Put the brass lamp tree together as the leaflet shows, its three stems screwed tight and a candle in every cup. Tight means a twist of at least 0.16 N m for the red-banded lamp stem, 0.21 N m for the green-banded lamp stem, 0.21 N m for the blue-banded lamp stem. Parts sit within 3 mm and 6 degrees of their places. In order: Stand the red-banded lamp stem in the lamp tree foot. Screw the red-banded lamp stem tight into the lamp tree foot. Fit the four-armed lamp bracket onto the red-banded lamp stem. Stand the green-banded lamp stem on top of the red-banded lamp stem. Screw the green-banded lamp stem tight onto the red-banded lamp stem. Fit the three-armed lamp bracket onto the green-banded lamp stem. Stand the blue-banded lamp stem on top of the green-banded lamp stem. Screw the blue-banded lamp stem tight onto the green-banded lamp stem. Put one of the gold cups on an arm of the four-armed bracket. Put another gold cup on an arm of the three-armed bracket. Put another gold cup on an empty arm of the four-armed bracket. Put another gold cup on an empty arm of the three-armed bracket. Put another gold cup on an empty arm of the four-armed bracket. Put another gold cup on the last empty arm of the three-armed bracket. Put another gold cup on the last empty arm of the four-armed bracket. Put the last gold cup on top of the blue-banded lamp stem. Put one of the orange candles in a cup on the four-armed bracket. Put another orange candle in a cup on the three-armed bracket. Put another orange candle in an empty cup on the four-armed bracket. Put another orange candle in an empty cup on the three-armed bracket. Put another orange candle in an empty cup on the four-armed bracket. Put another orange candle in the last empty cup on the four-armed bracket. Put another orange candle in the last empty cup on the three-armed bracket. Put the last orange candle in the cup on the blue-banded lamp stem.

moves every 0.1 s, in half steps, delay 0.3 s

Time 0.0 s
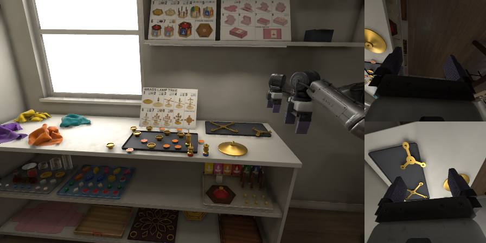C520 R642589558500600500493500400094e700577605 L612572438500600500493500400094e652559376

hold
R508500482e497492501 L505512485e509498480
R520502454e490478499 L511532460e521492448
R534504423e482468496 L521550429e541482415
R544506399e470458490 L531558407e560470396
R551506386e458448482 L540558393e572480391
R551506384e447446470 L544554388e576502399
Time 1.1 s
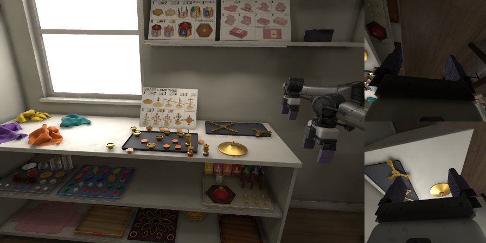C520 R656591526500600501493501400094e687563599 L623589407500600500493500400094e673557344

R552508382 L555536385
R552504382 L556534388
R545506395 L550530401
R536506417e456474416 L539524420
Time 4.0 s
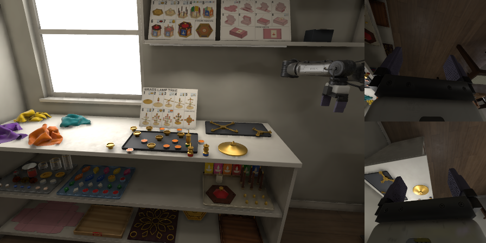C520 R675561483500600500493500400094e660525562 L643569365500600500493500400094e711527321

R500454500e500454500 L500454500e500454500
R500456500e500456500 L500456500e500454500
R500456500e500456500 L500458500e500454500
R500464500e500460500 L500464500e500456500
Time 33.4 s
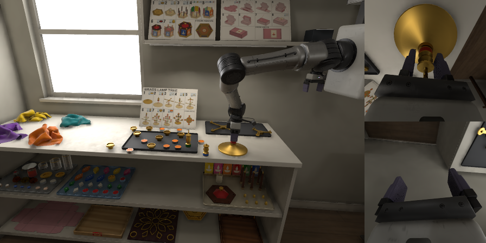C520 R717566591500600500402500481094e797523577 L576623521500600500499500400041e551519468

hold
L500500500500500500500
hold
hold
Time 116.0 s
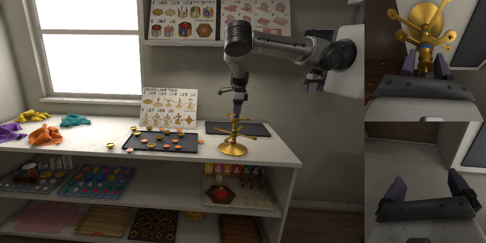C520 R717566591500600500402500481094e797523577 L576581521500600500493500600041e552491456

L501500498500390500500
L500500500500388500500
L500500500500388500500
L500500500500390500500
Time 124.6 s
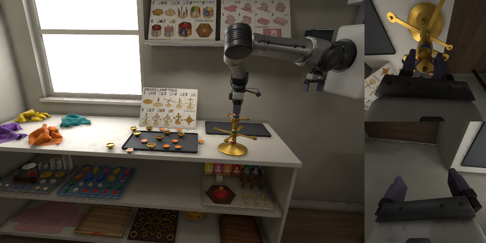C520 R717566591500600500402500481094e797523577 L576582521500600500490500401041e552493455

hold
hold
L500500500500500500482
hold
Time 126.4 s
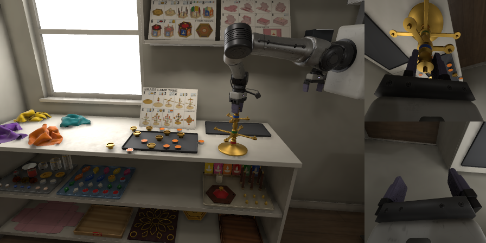C520 R717566591500600500402500481094e797523577 L576582521500600500418500442031e552493455

L500500500500614500500
L500500500500612500500
L500500500500612500500
L500500500500612500500e500500500
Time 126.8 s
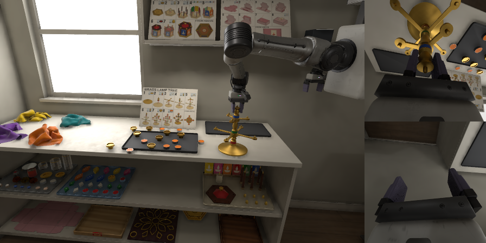C520 R717566591500600500402500481094e797523577 L576582521500600500405500531031e552492456

L500500500500612500500
L500500500500612500500
L500500500500612500500
L500500500500612500500
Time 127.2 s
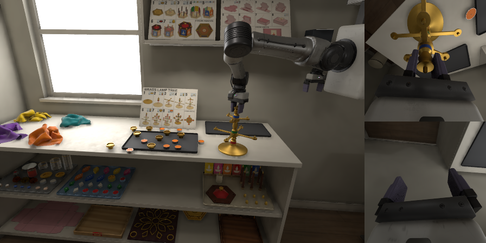C520 R717566591500600500402500481094e797523577 L576582521500600500449500586031e552492456

L500500500500612500500
L501500498500614500500
L501500498500604500500
L500500500500588500500
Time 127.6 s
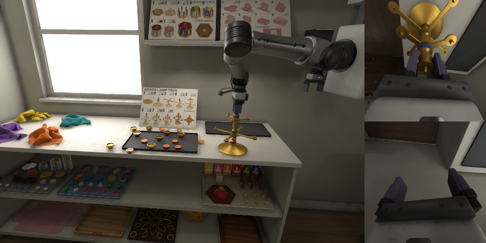C520 R717566591500600500402500481094e797523577 L576582521500600500528500596031e552491457

L500500500500576500500
L500500500500572500500
L500500500500572500500
L500500500500572500500e500500500
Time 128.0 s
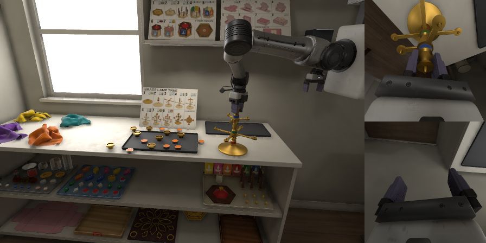C520 R717566591500600500402500481094e797523577 L576582521500600500584500554031e552490457

L500500500500556500500
L500500500500528500500
L500500500500508500500
hold
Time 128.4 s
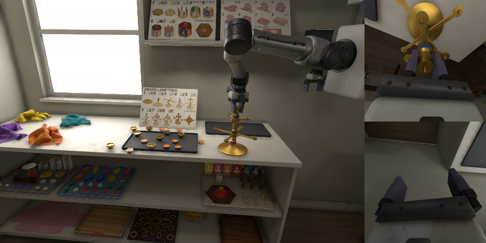C520 R717566591500600500402500481094e797523577 L576582521499600500600501506032e552489458

hold
L500500500500516500500
L500500500500526500500
L500500500500520500500
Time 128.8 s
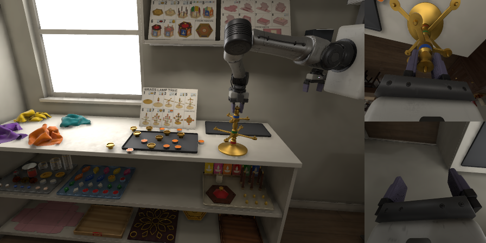C520 R717566591500600500402500481094e797523577 L576582521500600500600500500031e552489458

hold
hold
L500500500500516500500
L500500500500528500500
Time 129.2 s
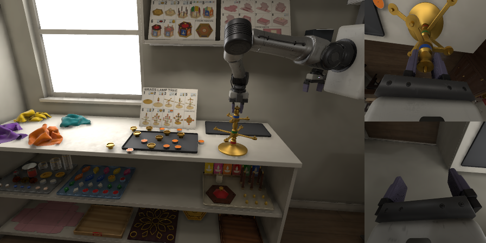C520 R717566591500600500402500481094e797523577 L576582521500600500599500488031e552489458

L500500500500522500500
hold
hold
L500500500500510500500
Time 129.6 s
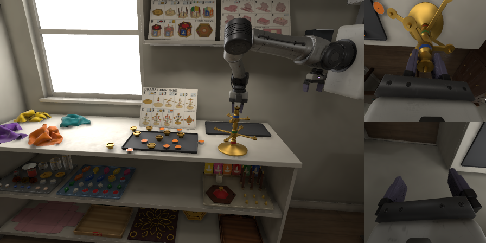C520 R717566591500600500402500481094e797523577 L576582521500600500597500476032e552489458

L499500497500518500500e503482511
L501500498500520500500e506454534
L500500500500514500500e506458534
L502500501
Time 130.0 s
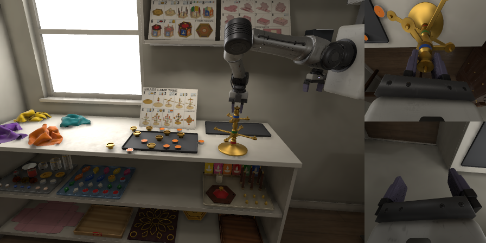C520 R717566591500600500402500481094e797523577 L576582520500600500595500467031e552487459

hold
hold
R483516501 L500500500500502500521
R463534503 L502496501500500500500
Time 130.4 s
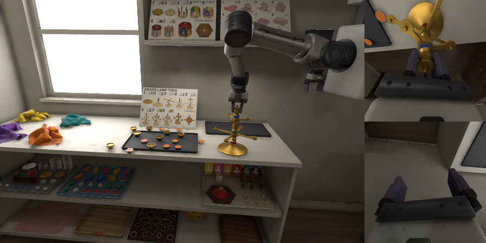C520 R717566591500600500402500481094e797523577 L576582520500600500593500464031e553482463

R442552504 L502478501500492500500
R430562506 L500456500500480500500
R423568504 L497450501500468500500
R425566503 L499450502500456500500
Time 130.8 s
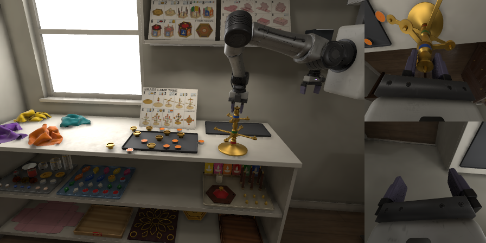C520 R710572591500600500402500481094e791527579 L576580521500600500594500466043e553480463

R440554503 L501450503501442498500
R454540504 L501446503501432498500
R476520503 L501444503498430499500
L499444502498428499500e524450491
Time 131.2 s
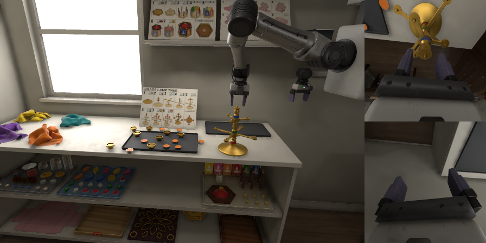C520 R695586592500600499402500481094e776535581 L576569521500600501600500497052e557470461

L499442497500426500500
L497440495500430500500
L499444496500442500500
L501452498500456500500
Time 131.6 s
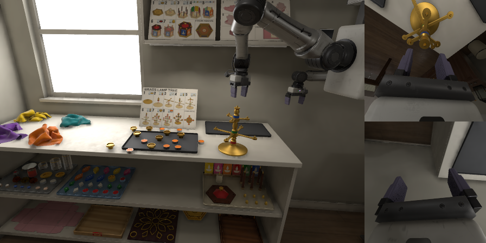C520 R692588592500600500402500481094e773537581 L576557521500600500587500549052e562460458

L501472498500474500500
L500490500
hold
hold
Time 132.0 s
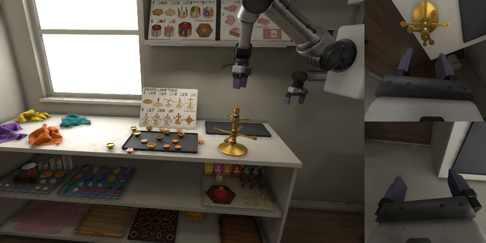C520 R692588592500600500402500481094e773537581 L576547520499600500566500575052e567453455

hold
B501502500
B502505499
R497500501 B502509497
B503513496
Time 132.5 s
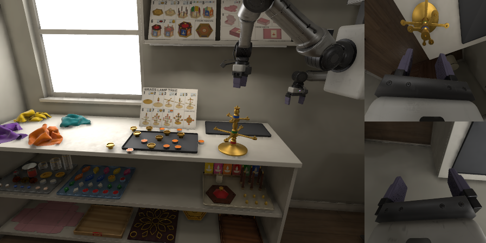C520 R692588593500600500402500481094e772537581 L575547521500600500566500575052e567453455

B505517496
B506521495
B507525493
B508529492
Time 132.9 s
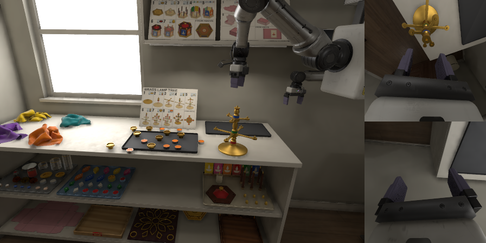C520 R687588593500600500402500482094e768537581 L570547523500600500567500574052e561453456

B509532492
B509536491
B509539490
B511543489
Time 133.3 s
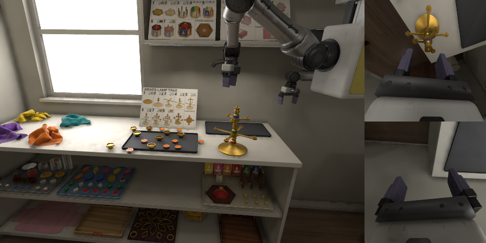C520 R676588595500600500401500484094e758537580 L558547527500600500568500573052e549453461

B512546488
R499500502 B511549487
B511552487
B512555486
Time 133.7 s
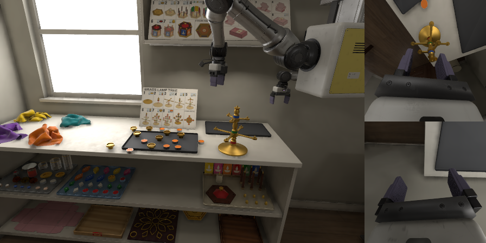C520 R663588596500600500401500487094e743537579 L543547532500600500571500571052e530453466

B512558485
B511561484
B511564484
B511566484
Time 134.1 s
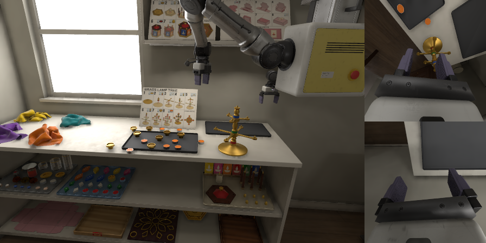C520 R642588598500600500400500492094e724537578 L519547540500600500574500567052e506453474

B510568483
B509570482
B509572482
B509573482
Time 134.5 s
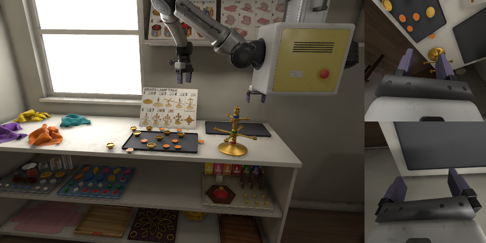C520 R622588600500600500400500496094e700537576 L496547547500600500577500564052e478453483

B508574482
B506576481
B505577481
B504578481
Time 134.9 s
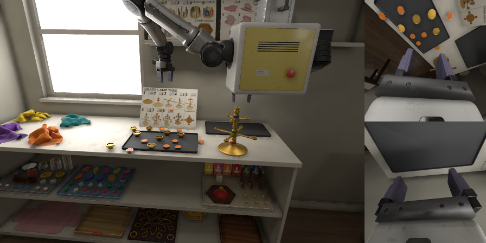C520 R598588602500600500400500502094e674537574 L469547556500600500580500560052e447453493

B503577481
B503577481
B501577481
B499577481
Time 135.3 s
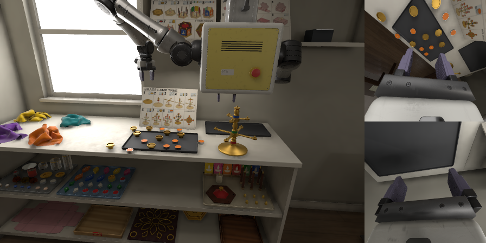C520 R571588603500600500400500507094e646537571 L440547564500600500583500555052e415453503

B499577481
B499575481
B497574482
B495572482
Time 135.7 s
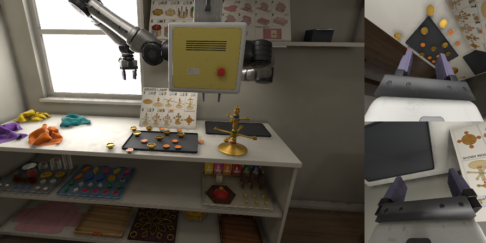C520 R542588605500600500401500514094e618537568 L409547574500600500587500550052e383453513

B495571483
B495569483
B493567483
B493565484
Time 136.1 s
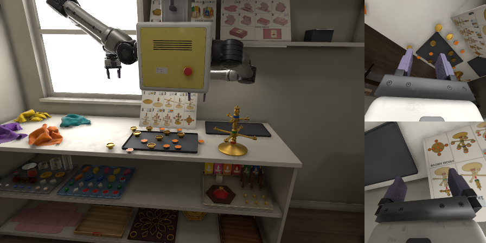C520 R518588606500600500402500519094e591537565 L383547582500600500589500545052e354453523

B493563484
B492559485
B491556486
B492553487
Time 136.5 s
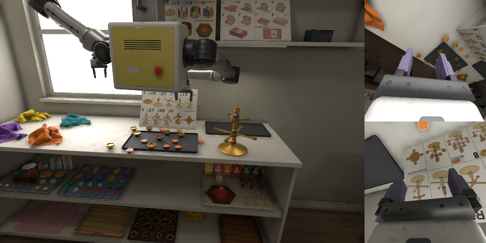C520 R498588606500600500403500523094e567537562 L362547588500600500591500541052e327453532

L500500500 B492551487
B491547488
B491544489
B493540490
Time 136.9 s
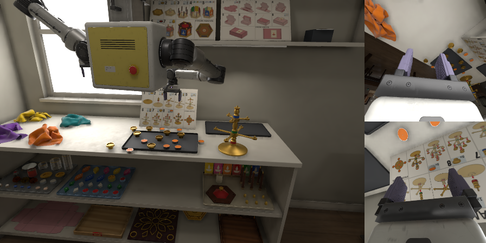C520 R477588606500600500404500528094e546537560 L341547595500600500593500537052e306453539

B493537490
B493533491
B493529492
B494525494
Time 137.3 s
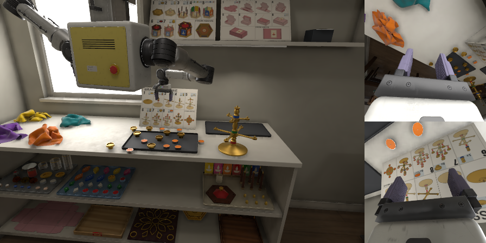C520 R464588606500600500405500530094e531537557 L327547599500600500594500534052e290453544

B495522495
B496518495
B497514496
B498510497
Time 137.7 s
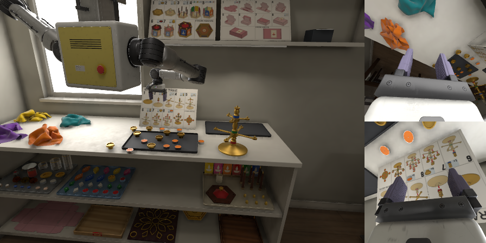C520 R456588606500600500405500532094e520537556 L319547601500600500594500533052e279453548

B498506499
hold
hold
hold
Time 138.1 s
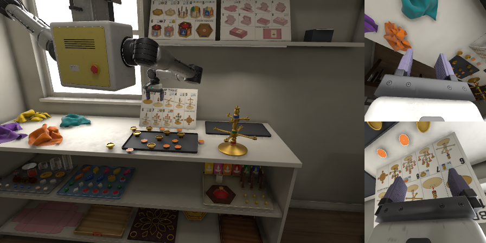C520 R452588606500600500406500533094e516537555 L315547602500600500595500532052e275453549

hold
hold
hold
R519512481500500500468
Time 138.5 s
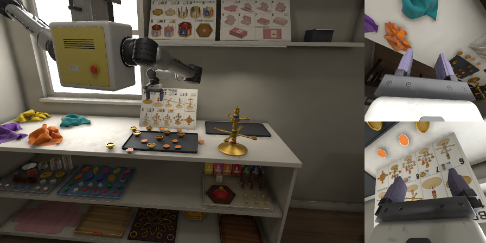C520 R452588606500600500406500533094e516537555 L315547602500600500595500532052e275453549

R539528458
R558544435
R568552423503500499500
R573556419509500497500
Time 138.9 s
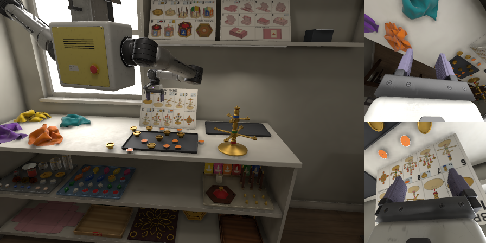C520 R456591602500600500406500533094e520538551 L315547602500600500595500532052e275453549

R573556419515500494500
R573556419519500494500e558504401
R573554419521500494500e555496398
R575552420521500494500e546498393
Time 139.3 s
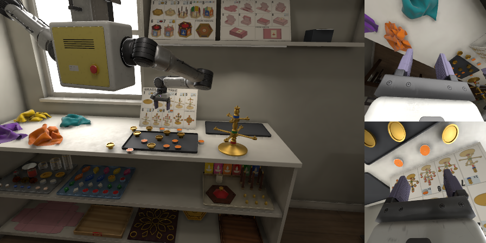C520 R471602585502600506406500533067e533542533 L315547602500600500595500532052e275453549

R575552420519500494500e540494393
R573558421513500494500
R568562428508500496500
R554560446
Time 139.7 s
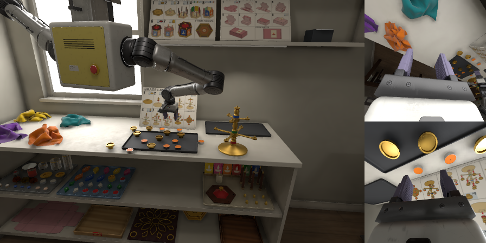C520 R487614568507598521406500533062e543541510 L315547602500600500595500532052e275453549

R537552464
R518530483
R506510496
hold
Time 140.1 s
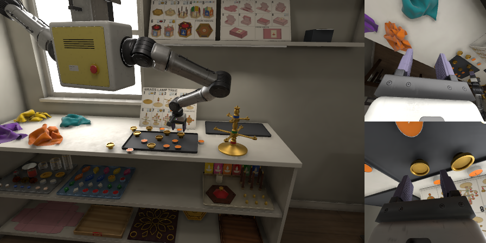C520 R498626556508597524405500533062e546541497 L315547602500600500595500532052e275453549

hold
hold
R500500500
R500506500
R502516501
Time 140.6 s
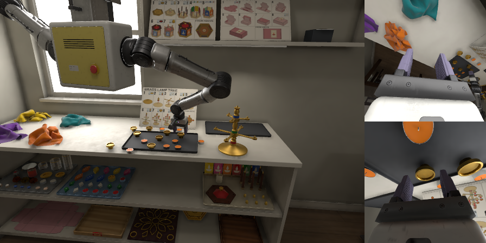C520 R499628555508597524406500533062e546541496 L315547602500600500595500532052e275453549

R502524501
R499528502
R499524502
R500518500
R501510498
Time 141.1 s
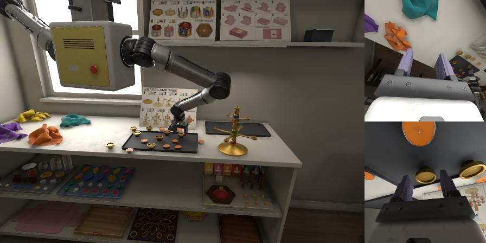C520 R499631555509597524406500533062e545543497 L315547602500600500595500532052e275453549

hold
hold
hold
R500500500500500500480
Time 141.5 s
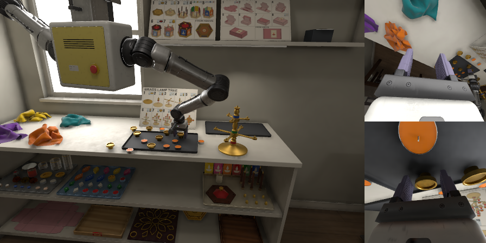C520 R499635555509597524406500533062e545544497 L315547602500600500595500532052e275453549

hold
hold
hold
hold
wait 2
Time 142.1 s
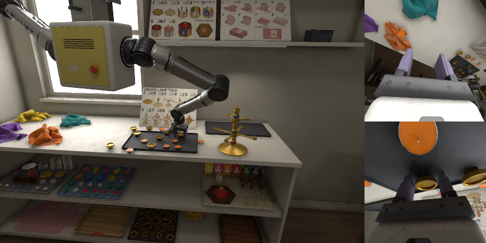C520 R499635555509597524406500533047e545544497 L315547602500600500595500532052e275453549

R500500500500500500494
R506488496
R514470484
R533452465
R553442442
R570440424500506500500
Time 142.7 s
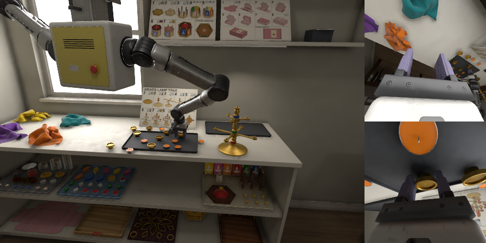C520 R500633555509597524405500533047e546542495 L315547602500600500595500532052e275453549

R578448416500516500500
R581456415500532500500
R583458416500552500500
R583454416500560500500
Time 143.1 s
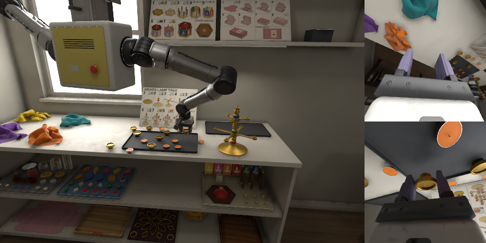C520 R512621541509597524407500536047e551527477 L315547602500600500595500532052e275453549

R582448420500554500500
R582446420500538500500
R579446421500518500500e470418420
R582460420
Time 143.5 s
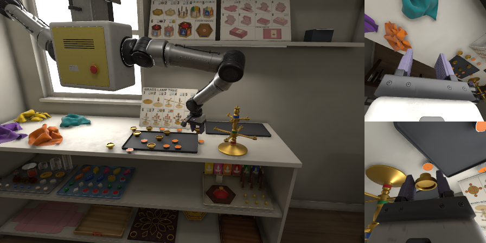C520 R531610521518597518429500570047e550509460 L315547602500600500595500532052e275453549

R586482419
R582502426
R565514444
R541516465
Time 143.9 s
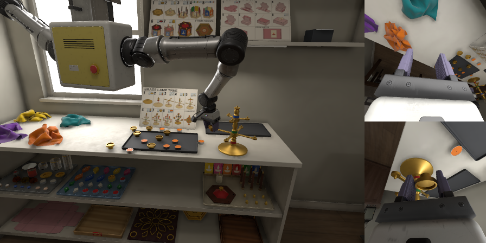C520 R549602504519597517434500576047e544493446 L315547602500600500595500532052e275453549

R518508485
hold
R500500500
hold
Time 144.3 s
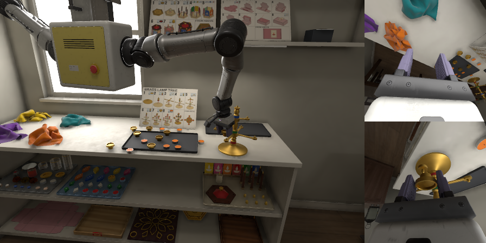C520 R559604496519597517434500575047e543490445 L315547602500600500595500532052e275453549

R500504500
R500508500
R502512501
R502512501
R499512502
